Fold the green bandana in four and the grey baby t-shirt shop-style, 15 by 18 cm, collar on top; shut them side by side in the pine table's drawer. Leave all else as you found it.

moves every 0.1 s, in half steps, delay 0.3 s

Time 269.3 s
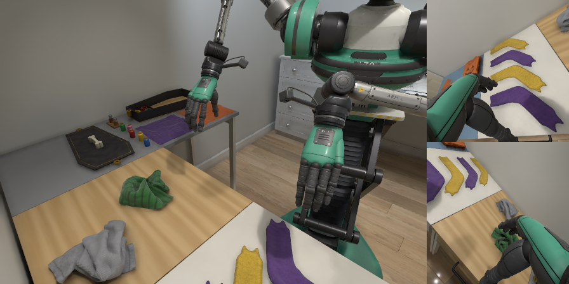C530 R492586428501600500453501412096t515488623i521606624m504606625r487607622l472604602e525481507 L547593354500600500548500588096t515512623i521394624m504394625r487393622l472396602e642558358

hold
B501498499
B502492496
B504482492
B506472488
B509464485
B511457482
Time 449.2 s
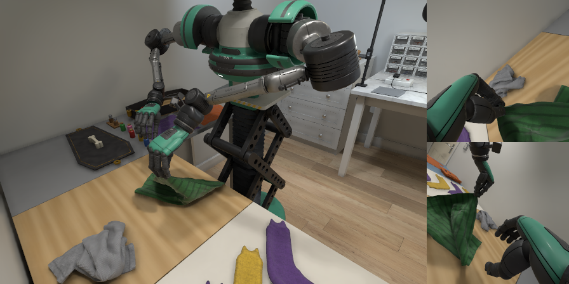C530 R436609451494585447491447416053t515514625i521581626m504581626r487581622l473581609e427543570 L457603387486598490578518560000t514462626i520449626m505450625r487453622l472451609e557531374

R500492500494502500500t500502500i500498500m500499500 L483426497493512513500
R499492499494500500500t500495501i500501501m500499501 L482426499493512510500
R497490500496500501500 L482426499493512510500
R497490500496502501500 L482428499494512511500e511478503
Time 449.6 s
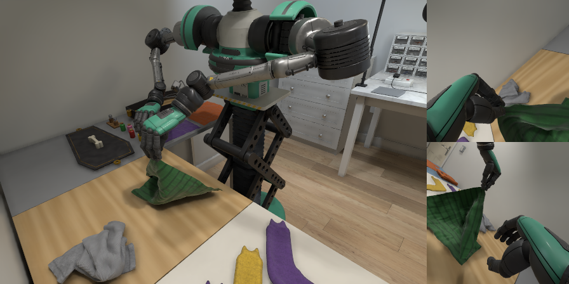C530 R436608451493583444490444418033t516527623i521573624m504576624r487577622l473579609e428543571 L454588387477596486581527552000t514462626i520449626m505450625r487453622l472451609e561526374

R499490501493502501500t500501500i500499500m500498500r500498500l500498500 L482430496493512513500e510476504
R500492500493502501500 L482432496493512513500
R499492499494502500500 L483434494493510513500
R499494499494502500500 L483440494496508510500
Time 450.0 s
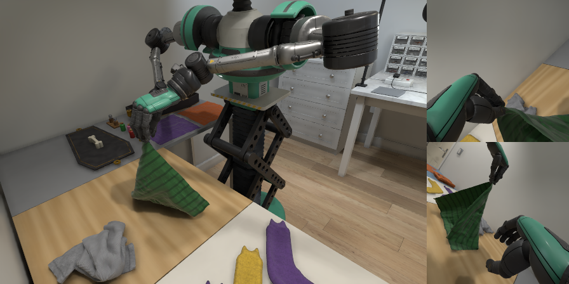C530 R435606450492581441489441420043t515518625i521576626m504576625r487577622l473579609e428542572 L450573387468593484583536544000t514462626i520449626m505450625r487453622l472451609e564522374

R499492499494502500500 L482440493496506510500
R497492500494502503500 L480442492496506510500
R500492500496502501500 L480444492496506510500e499478504
R500494500494502500500 L480446492496504510500e496476504
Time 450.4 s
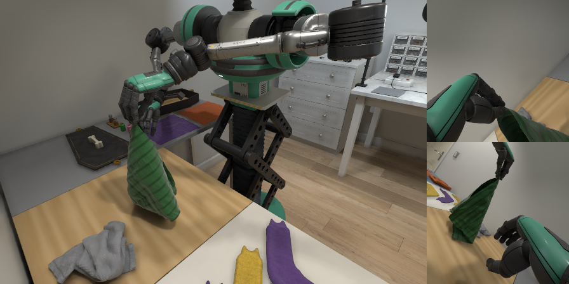C530 R435605450491578438489437423040t515519625i521575626m504574625r487575622l473577609e428542572 L446560386460590483582544537000t514462626i520449626m505450625r487453622l472451609e566518375

R500494500494502500500 L479446490497504508500e494482503
R497494500493500501500 L479448487497504508500
R499492499493500501500 L479448485496506510500
R499496499496502501500 L482456487496504510500
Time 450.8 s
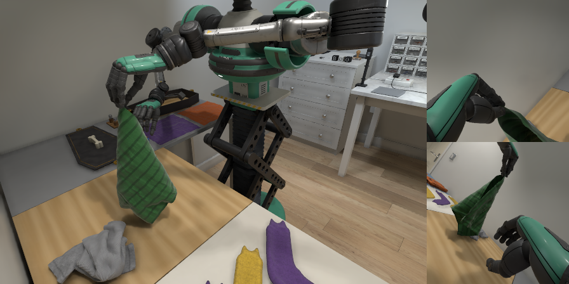C530 R435603450490575435488434426040t515519625i521575626m504574625r487575622l473577609e428542572 L441549384453587482580550532000t514461626i520449626m505450625r487453622l472451609e566514375

R499494499497502500500 L483462489496504507500
R500496500497502500500 L487472490499502504500
R500496500 L490480493499502504500
hold
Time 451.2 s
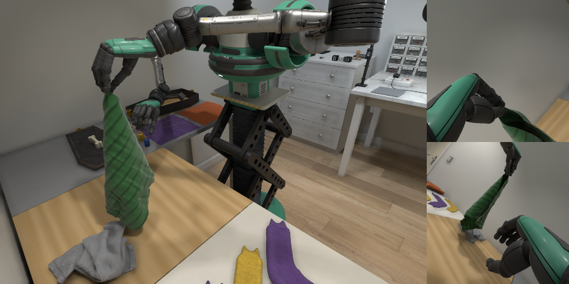C530 R434602450489573433488432428040t515519625i521575626m504574625r487575622l473577609e428542572 L437540381448583481578556529000t514461626i520449626m505450625r487453622l472451609e565513376

hold
hold
hold
hold
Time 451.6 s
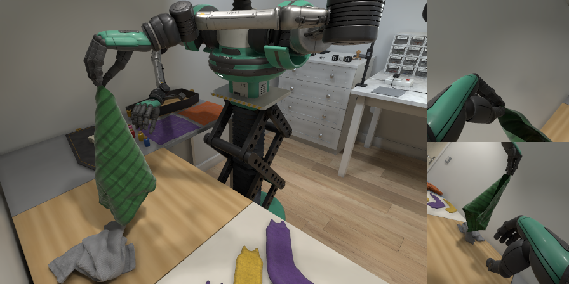C530 R434601450488572432487431429040t515519625i521575626m504574625r487575622l473577609e428542572 L435536380446582481577557527000t514461626i520449626m505450625r487453622l472451609e564512376

hold
hold
hold
hold
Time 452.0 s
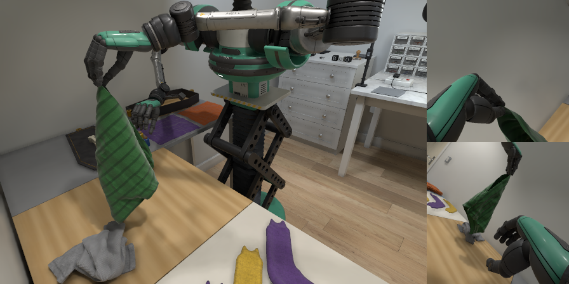C530 R434601450488572432487431429040t515519625i521575626m504574625r487575622l473577609e428542572 L435536380446582481577558527000t514461626i520449626m505450625r487453622l472451609e564512376

L500498500
hold
hold
hold
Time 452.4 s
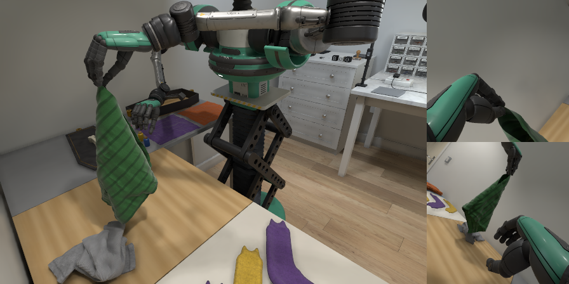C530 R434601450488572432487431429040t515519625i521575626m504574625r487575622l473577609e428542572 L435536380446582481577558527000t514461626i520449626m505450625r487453622l472451609e564512376

hold
hold
hold
hold
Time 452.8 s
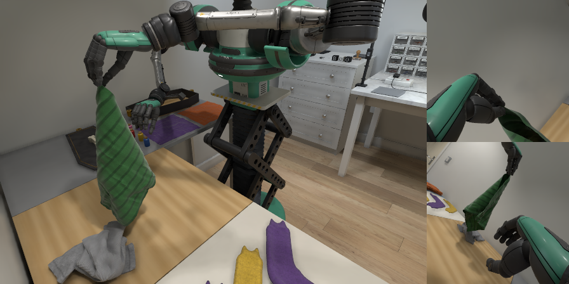C530 R434601450488572432487431429040t515519625i521575626m504574625r487575622l473577609e428542572 L435536380446582481577558527000t514461626i520449626m505450625r487453622l472451609e564512376

hold
hold
hold
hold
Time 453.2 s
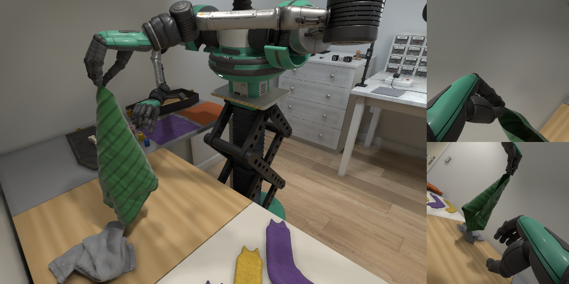C530 R434601450488572432487431429040t515519625i521575626m504574625r487575622l473577609e428542572 L435536380446582481577558527000t514461626i520449626m505450625r487453622l472451609e564512376

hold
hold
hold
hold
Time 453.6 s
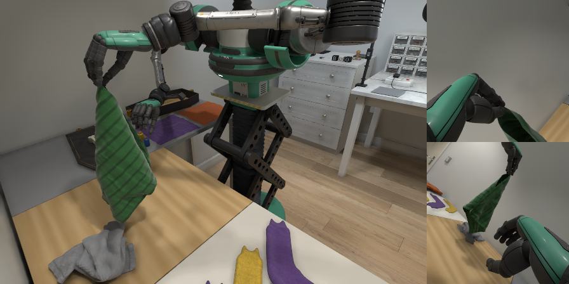C530 R434601450488572432487431429040t515519625i521575626m504574625r487575622l473577609e428542572 L435536380446582481577558527000t514461626i520449626m505450625r487453622l472451609e564512376

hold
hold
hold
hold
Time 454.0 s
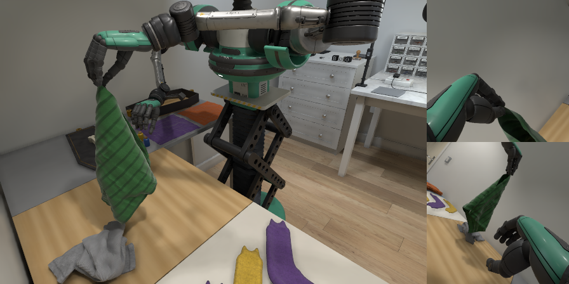C530 R434601450488572432487431429040t515519625i521575626m504574625r487575622l473577609e428542572 L435536380446582481577558527000t514461626i520449626m505450625r487453622l472451609e564512376

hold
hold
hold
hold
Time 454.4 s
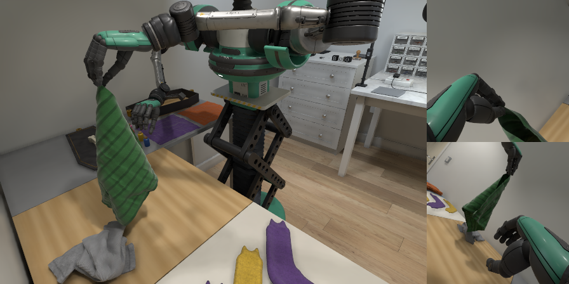C530 R434601450488572432487431429040t515519625i521575626m504574625r487575622l473577609e428542572 L435536380446582481577558527000t514461626i520449626m505450625r487453622l472451609e564512376

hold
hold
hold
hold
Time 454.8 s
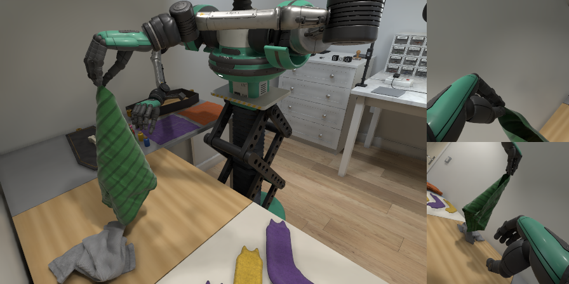C530 R434601450488572432487431429040t515519625i521575626m504574625r487575622l473577609e428542572 L435536380446582481577558527000t514461626i520449626m505450625r487453622l472451609e564512376

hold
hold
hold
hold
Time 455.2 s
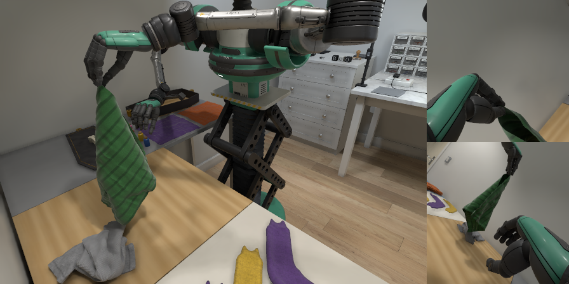C530 R434601450488572432487431429040t515519625i521575626m504574625r487575622l473577609e428542572 L435536380446582481577558527000t514461626i520449626m505450625r487453622l472451609e564512376

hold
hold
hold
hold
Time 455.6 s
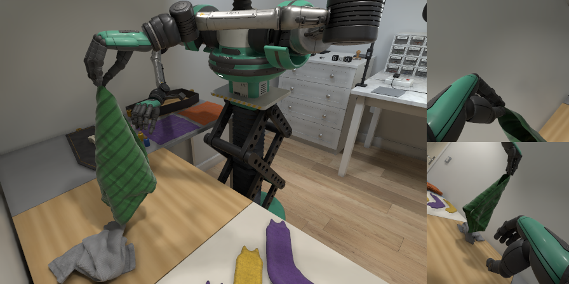C530 R434601450488572432487431429040t515519625i521575626m504574625r487575622l473577609e428542572 L435536380446582481577558527000t514461626i520449626m505450625r487453622l472451609e564512376

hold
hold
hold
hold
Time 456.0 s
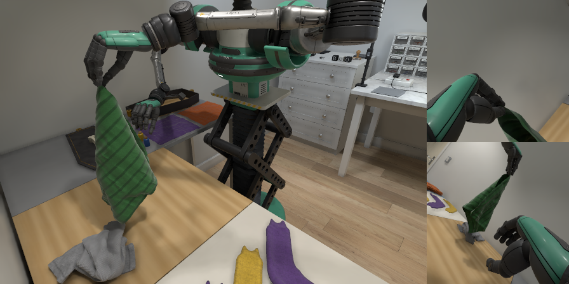C530 R434601450488572432487431429040t515519625i521575626m504574625r487575622l473577609e428542572 L435536380446582481577558527000t514461626i520449626m505450625r487453622l472451609e564512376

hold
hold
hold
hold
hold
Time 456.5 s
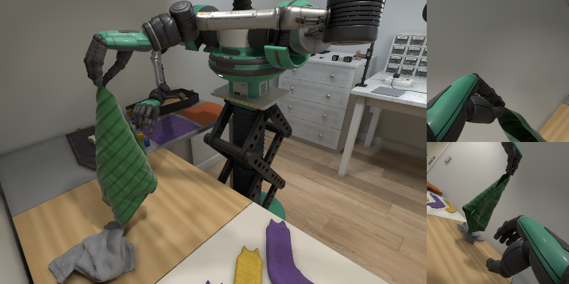C530 R434601450488572432487431429040t515519625i521575626m504574625r487575622l473577609e428542572 L435536380446582481577558527000t514461626i520449626m505450625r487453622l472451609e564512376

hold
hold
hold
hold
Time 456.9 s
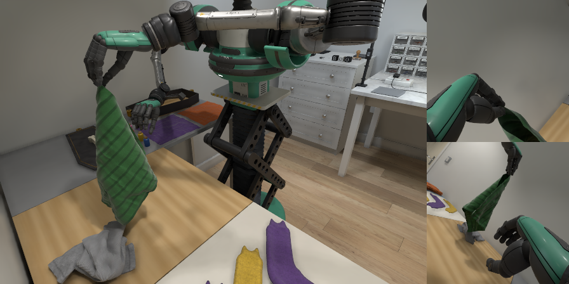C530 R434601450488572432487431429040t515519625i521575626m504574625r487575622l473577609e428542572 L435536380446582481577558527000t514461626i520449626m505450625r487453622l472451609e564512376

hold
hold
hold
R501500496497502497500t500502500i500497500m500498500r500497500l500499500
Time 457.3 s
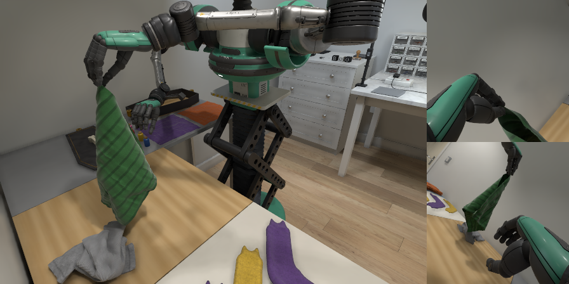C530 R434601450488572432487431429040t515519625i521575626m504574625r487575622l473577609e428542572 L435536380446582481577558527000t514461626i520449626m505450625r487453622l472451609e564512376

R503500492496506493500t500504500m500499500r500494500l500495500
R504500487493510487500t501517497i500491498m500495499
R507498484490512484500t500503500i500497500m500496500l500497500
R508500480490514482500t500511497i500493498m500496499l500499500
R510500476489518477500t499494501i500501501m500499500
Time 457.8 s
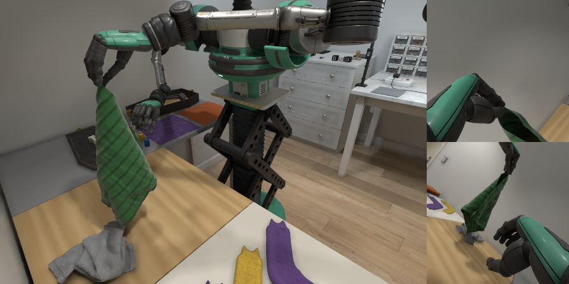C530 R434601448489571431483430431035t515522624i521572626m504573625r487571622l473574609e428543572 L435536380446582481577558527000t514461626i520449626m505450625r487453622l472451609e564512376

R510500476487518476500
R510500476487518476500i500503501
R510498476489518477500
R510498476489518477500e506544477
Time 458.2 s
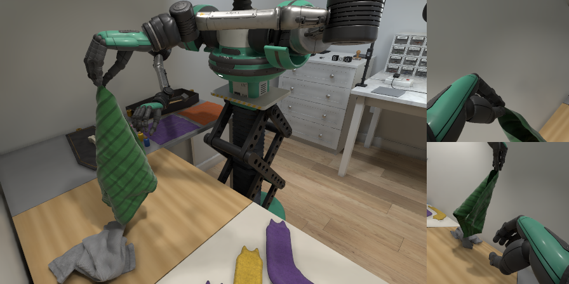C530 R436601444491567427466429439024t515529623i521567625m504569625r487569622l472572609e429550569 L435536380446582481577558527000t514461626i520449626m505450625r487453622l472451609e564512376

R510500476487518476500e507544476
R511500474487518476500e511546474
R511498474487520476500e515548476
R510500476489520477500
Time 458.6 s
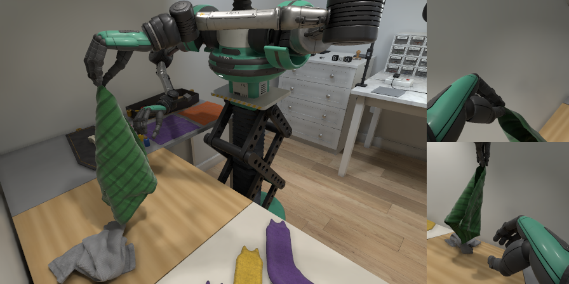C530 R438601439492562422448431450030t515524624i521569625m504569625r487569622l472572609e430559566 L435536380446582481577558527000t514461626i520449626m505450625r487453622l472451609e564512376

R510500476489518477500
R511498474486518477500
R511500474487518476500
R511500474487518476500
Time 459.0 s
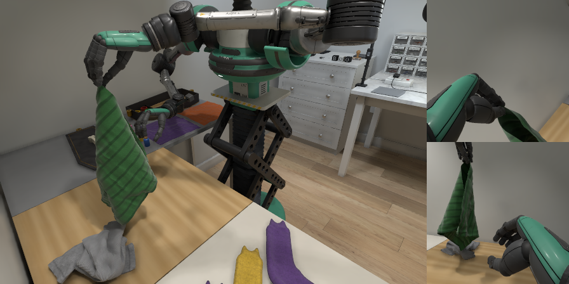C530 R440601434491557418431437464030t515524624i521569625m504569625r487569622l472572609e433569561 L435536380446582481577557527000t514461626i520449626m505450625r487453622l472451609e564512376

R510498476489518477500
R510498476489518477500
R510500476487518476500
R511500474487520476500e530538462
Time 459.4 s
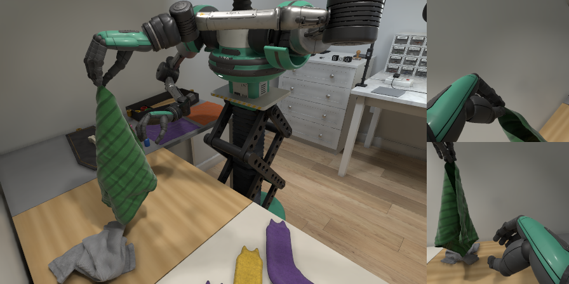C530 R442601429490551414418448478030t515524624i521569625m504569625r487569622l472572609e438578555 L435536380446582481577558527000t514461626i520449626m505450625r487453622l472451609e564512376

R513500476487520476500
R511498474489518477500
R511500474489518477500
R511500474487518476500
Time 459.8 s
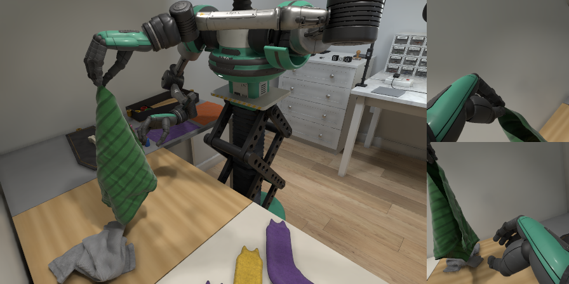C530 R444600423486545412407463496030t515524624i521569625m504569625r487569622l472572609e445588546 L435536380446582481577558527000t514461626i520449626m505450625r487453622l472451609e564512376

R513500476487518476500
R511498474487518476500
R511498474489518477500
R511500474489518477500
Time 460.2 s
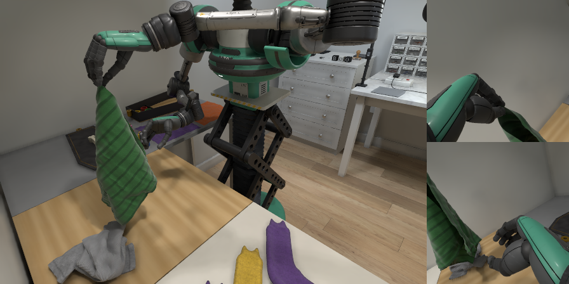C530 R446600418482540410403479510030t515524624i521569625m504569625r487569622l472572609e453594538 L435536380446582481577557527000t514461626i520449626m505450625r487453622l472451609e564512376

R511500474487518476500
R511498474487518476500e535514456
R510498479489518480500
R510498482490516482500
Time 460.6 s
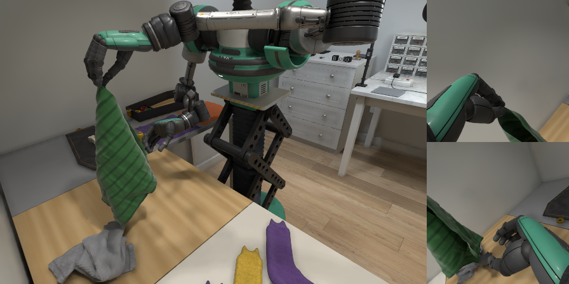C530 R448600413477536409403494522030t515524624i521569625m504569625r487569622l472572609e460598532 L435536380446582481577558527000t514461626i520449626m505450625r487453622l472451609e564512376

R507500484491512486500
R506500489496506490500
R503500494497504494500
hold
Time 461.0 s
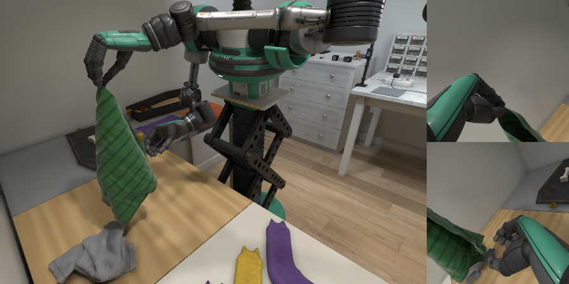C530 R449599409471532410406510533030t515524624i521569625m504569625r487569622l472572609e467600524 L435536380446582481577557527000t514461626i520449626m505450625r487453622l472451609e564512376

R500500500500500500500
hold
hold
hold
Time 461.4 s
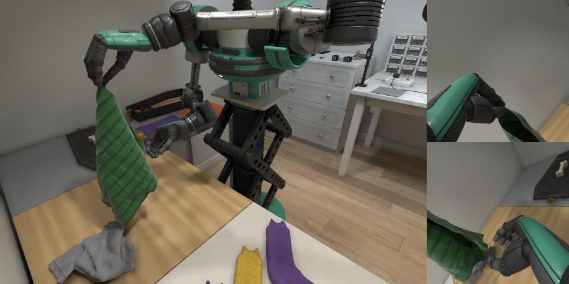C530 R450600408470532410408514536030t515524624i521569625m504569625r487569622l472572609e469601521 L435536380446582481577558527000t514461626i520449626m505450625r487453622l472451609e564512376

R497498497
R494498494
R490500490
R487500487
R484500485
R484500482
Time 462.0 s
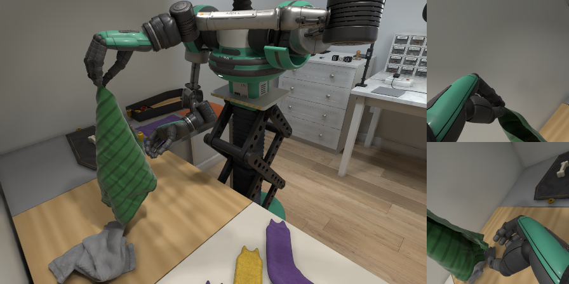C530 R449599407470532410407514535030t515524624i521569625m504569625r487569622l472572609e469600521 L435536380446582481577558527000t514461626i520449626m505450625r487453622l472451609e564512376

R483502480
R482500479
R480500480e487494482
R482500482
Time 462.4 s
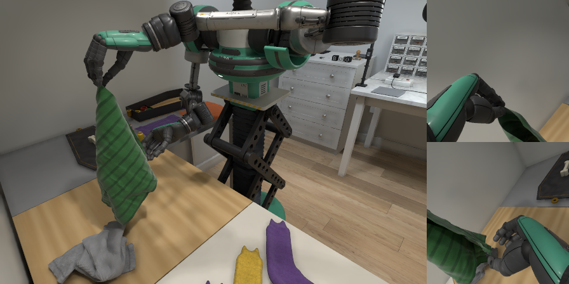C530 R447600404470532410407514535030t515524624i521569625m504569625r487569622l472572609e468600519 L435536380446582481577558527000t514461626i520449626m505450625r487453622l472451609e564512376

R484502485
R487500485
R490500487
R491500492
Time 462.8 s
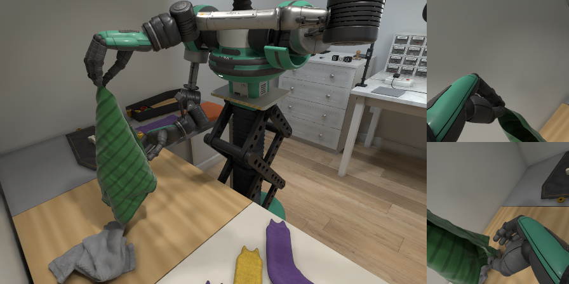C530 R443600400470532410407513535030t515524624i521569625m504569625r487569622l472572609e467599515 L435536380446582481577558527000t514461626i520449626m505450625r487453622l472451609e564512376

hold
hold
hold
hold
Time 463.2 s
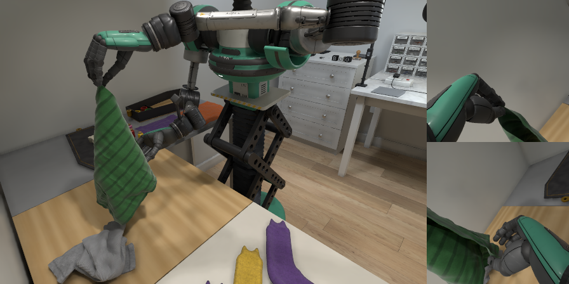C530 R441600397471532410407514535030t515524624i521569625m504569625r487569622l472572609e466599513 L435536380446582481577558527000t514461626i520449626m505450625r487453622l472451609e564512376

Rt500501500i500499500r500498500l500499500
Rm500501500r500495500l500494500
Rt501506499i500497499m500499500r500495500
Rt500503500i500497500m500497500r500499500l500498500
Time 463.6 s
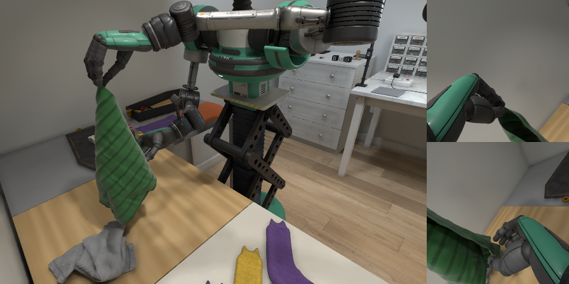C530 R440600397471532410407514535030t515524624i521569625m504569625r487569622l472572609e466599513 L435536380446582481577558527000t514461626i520449626m505450625r487453622l472451609e564512376

Rt500502500i500499500m500499500r500498500l500498500
Rt500498500i500501500r500501500l500501500
Rt500501500i500499500m500500501r500499500l500499500
Rt500507499i500496500m500498500r500497500l500497500
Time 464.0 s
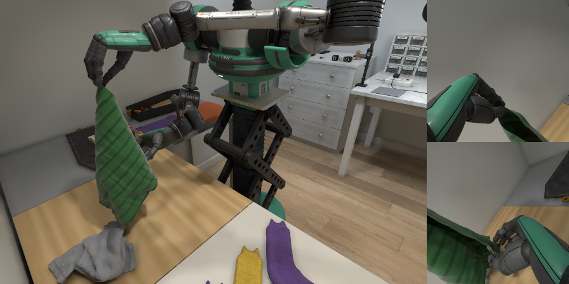C530 R440600397471532410407514535024t515528624i521566625m504568625r487565622l472567609e466599513 L435536380446582481577558527000t514461626i520449626m505450625r487453622l472451609e564512376

Rt501514497i500493499m500496499r500501500l500501500
Rt500498500i500501500m500499500r500501500l500501500
Rt500496501i500501500r500499500l500498500
Rt499496502i500499501m500496501
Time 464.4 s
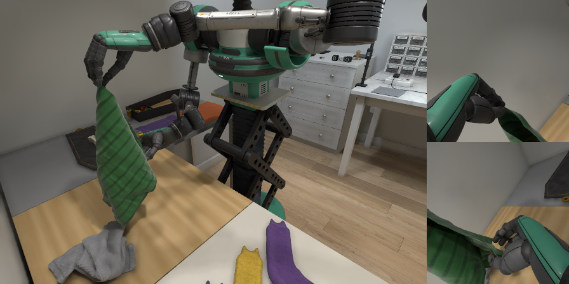C530 R440600397470532410407514535022t515529624i521565625m504567625r487564622l472566609e466599513 L435536380446582481577558527000t514461626i520449626m505450625r487453622l472451609e564512376

Rt500502500i500498500m500499500
Rt500499500i500500501m500499499
Rt500501500i500499500m500499500r500497500l500498500
Rt500506499i500496499m500497500r500495500l500495500
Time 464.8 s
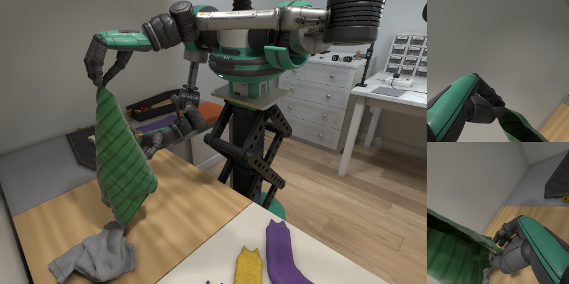C530 R440600397470532410407514535019t515531624i521563625m504565626r487563622l472564609e466599513 L435536380446582481577558527000t514461626i520449626m505450625r487453622l472451609e564512376

Rt500501500i500495499r500497500l500497500
Rt500503501i500497500m500495500
Rt500503500i500499500m500499500
Rt500499500i500501500
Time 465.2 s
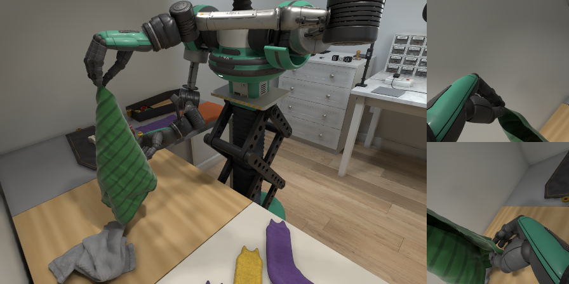C530 R440600397470532410407514535014t515533624i521561625m504563625r487560622l472561609e466599513 L435536380446582481577558527000t514461626i520449626m505450625r487453622l472451609e564512376

Rt500502500i500499500m500499500r500497500l501498500
Rt500507498i500496499m500497499r500495500l501495500
Rt500502500i500498500m500497500r500496500l500496500
Rt500503500i500497500m500496500r500494499l500494500
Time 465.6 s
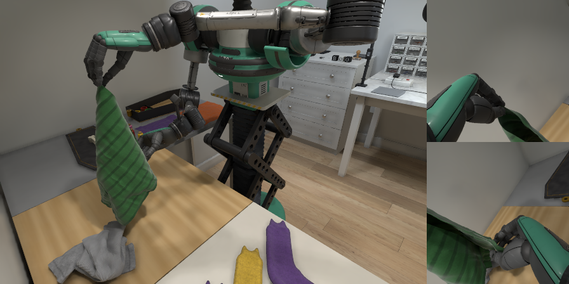C530 R440600397471532410407514535008t515536624i521558625m504560625r487559622l472560609e466599513 L435536380446582481577558527000t514461626i520449626m505450625r487453622l472451609e564512376

Ri500498501m500496500r500494499l500494500
Ri500497500m500495500r500494500l500494500
Rt500503500i500496500m500495500r500496500
Ri500495500
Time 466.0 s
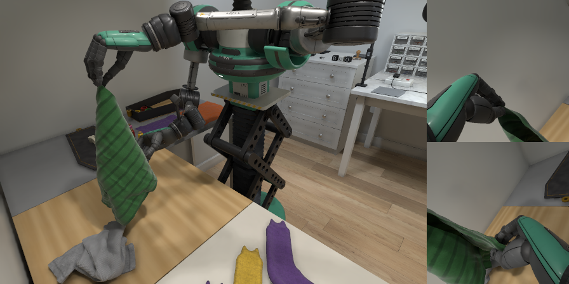C530 R440600397471532410407514535002t515539624i521556625m504557625r487553622l472555610e466599513 L435536380446582481577558527000t514461626i520449626m505450625r487453622l472451609e564512376

Rt500504500i500495499m500495500
Rt500505500i500493498m500495500
Ri500496499m500498500
Rt501510497i499493498m500497498
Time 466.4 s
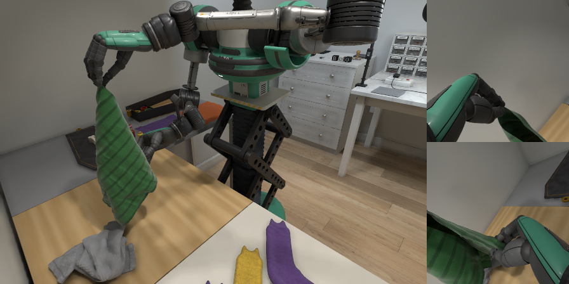C530 R440600397470532410407514535000t515540624i521553626m504551625r487547622l472549610e466599513 L435536380446582481577558527000t514461626i520449626m505450625r487453622l472451609e564512376

Rt502517494i498489496m501495497
Rt502521491i498487495m501493496
hold
hold
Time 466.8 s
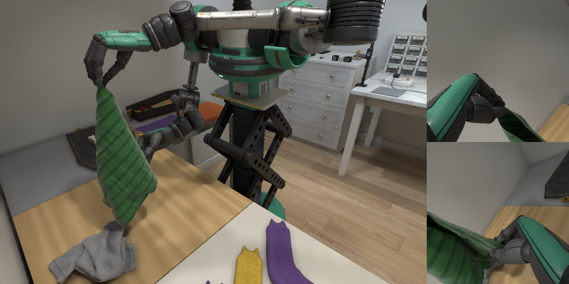C530 R440600397471532410407514535000t514540625i521551626m504550626r487547621l472549610e466599513 L435536380446582481577558527000t514461626i520449626m505450625r487453622l472451609e564512376

Rt503521492
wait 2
R499494501503498503500 L503502500
R496490504506494506500 L504504499501502499500
R490484507510492507500 L507506499
R486482511513488510500 L507508499500502497500
R483476514516486513500 L510510499500502497500
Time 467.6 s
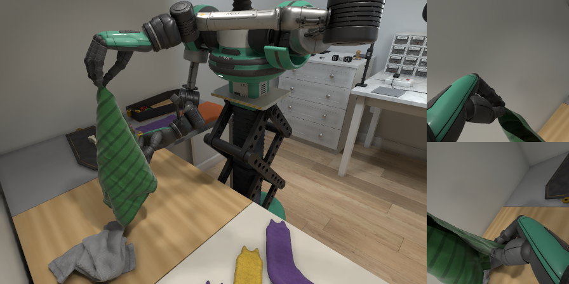C530 R440600397471533410407512534000t514540625i520550626m504550626r487547621l472549610e466599513 L436536380446582481577557527000t514461626i520449626m505450625r487453622l472451609e564512376

R483474514517482514500 L513512499501502496500
R482472513518482515500 L513512499501504496500
R480472514518482515500e453484519 L513512499501504496500
R480470514518482515500 L513512496501504496500
